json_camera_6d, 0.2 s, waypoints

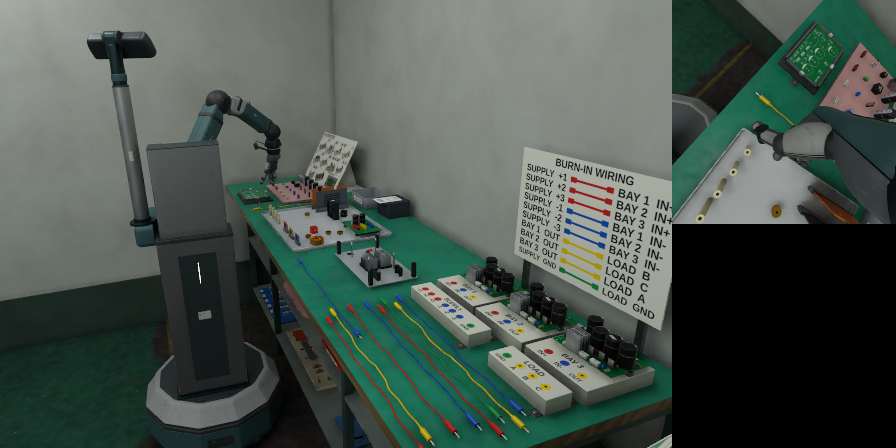R -292 -189 2332, 18 94 -29, -20 33 92, 0, tips 68 52 108, 20 43 118, 6 35 74. Base. Camera 1527, -3 -94 -33
{"arm": {"position": [-0.292, -0.189, 2.332], "rotation": [-0.962, 0.109, -0.252, -0.204, 0.328, 0.922], "gripper": 0.000, "thumb": [0.068, 0.052, 0.108], "index": [0.020, 0.043, 0.118], "middle": [0.006, 0.035, 0.074]}, "base": [0.000, 0.000, 0.000]}

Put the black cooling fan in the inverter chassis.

{"arm": {"position": [-0.233, -0.187, 2.324], "rotation": [-0.966, 0.105, -0.235, -0.192, 0.318, 0.929], "gripper": 0.000, "thumb": [0.067, 0.052, 0.108], "index": [0.020, 0.043, 0.118], "middle": [0.006, 0.034, 0.074]}, "base": [0.000, 0.000, 0.000]}
